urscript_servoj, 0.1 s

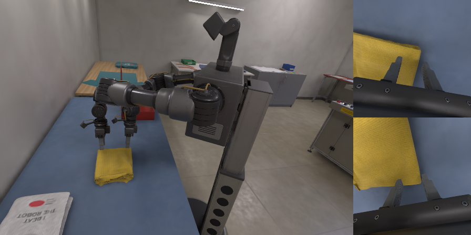R joints 75 -3 -95 77 -71 -10 135, 479 76 62, -1 20 -98, 54 -82 -18, 42. L joints 87 1 -122 55 -72 16 -1, 591 153 62, -11 14 -98, 54 -83 -18, 44. Torso joints 790. Base. Camera 7 814 714, 23 -86 -46, -94 -32 12
servoj([1.3139, -0.0597, -1.6616, 1.3394, -1.2353, -0.1789, 2.3488]) # right
rq_move(157) # right
servoj([1.5211, 0.0249, -2.1293, 0.9612, -1.2578, 0.2833, -0.0258]) # left
rq_move(153) # left
set_torso([0.790])
set_base([0.000, 0.000, 0.0000])

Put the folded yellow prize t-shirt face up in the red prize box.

servoj([1.3105, -0.0600, -1.6642, 1.3357, -1.2310, -0.1813, 2.3431]) # right
servoj([1.5182, 0.0228, -2.1315, 0.9550, -1.2559, 0.2845, -0.0288]) # left
set_base([0.000, 0.000, -0.0004])
